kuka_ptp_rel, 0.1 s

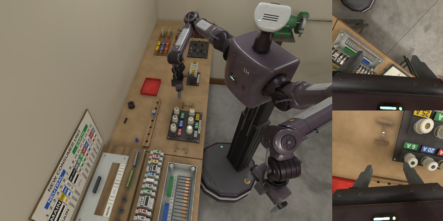R joints 38 88 -61 130 -73 -15 148, 296 -338 163, 0 0 -100, 34 94 0, 70. L joints -3 139 -3 97 -74 48 104, 403 480 471, 0 0 -100, 0 100 0, 110. Torso joints 924. Base. Camera 771 594 1249, -24 -59 -77, -90 43 -5

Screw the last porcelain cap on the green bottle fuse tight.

R: PTP_REL {A1 -0.63, A2 4.00, A3 -0.93, A4 0.65, A5 2.96, A6 1.50, A7 -2.51}
L: PTP_REL {A1 -0.20, A2 0.04, A3 0.10, A4 -0.12, A5 0.05, A6 0.04, A7 0.03}
